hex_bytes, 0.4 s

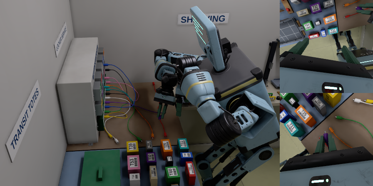R 110 936 1243, -25 81 -53, -90 0 43, 13. L 189 721 1031, 0 100 1, 41 0 91, 110. Base. Camera 1056, 0 53 85, 100 1 0

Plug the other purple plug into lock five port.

92BB6F6C660B802AD5FFF800800800800800800000800800800
